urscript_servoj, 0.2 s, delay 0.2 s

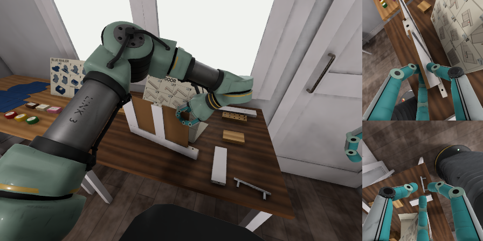R joints 134 59 -105 113 -106 127 61, 385 -311 302, 0 1 -100, -61 79 0, 25, tips 0 -20 146, 18 10 146, -18 10 146. L joints 118 4 -119 89 -136 138 11, 523 145 225, 17 72 -68, 98 -19 5, 7, tips 0 18 147, 7 -3 146, -7 -4 145. Torso joints 280. Base. Head 16 38. Camera 109 23 548, 75 22 -62, 28 -96 0
servoj([2.3377, 1.0225, -1.8406, 1.9665, -1.8496, 2.2222, 1.0649]) # right
rq_move(211) # right
set_thumb([0.000, -0.020, 0.146]) # right
set_index([0.018, 0.010, 0.146]) # right
set_middle([-0.018, 0.010, 0.146]) # right
servoj([2.0552, 0.0737, -2.0747, 1.5595, -2.3768, 2.4113, 0.1873]) # left
rq_move(243) # left
set_thumb([0.000, 0.018, 0.147]) # left
set_index([0.007, -0.003, 0.146]) # left
set_middle([-0.007, -0.004, 0.145]) # left
set_torso([0.280])
set_base([0.000, 0.000, 0.0000])
set_head([0.2862, 0.6626])

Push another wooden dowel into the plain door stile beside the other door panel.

servoj([2.2507, 1.2908, -1.9600, 1.9280, -2.0798, 2.1838, 1.2425]) # right
rq_move(255) # right
set_thumb([0.000, -0.009, 0.142]) # right
set_index([0.005, 0.003, 0.140]) # right
set_middle([-0.005, 0.003, 0.140]) # right
servoj([2.0826, 0.0386, -2.0689, 1.5307, -2.3528, 2.4300, 0.1633]) # left
rq_move(198) # left
set_thumb([0.000, 0.024, 0.146]) # left
set_index([0.020, -0.011, 0.146]) # left
set_middle([-0.020, -0.011, 0.146]) # left
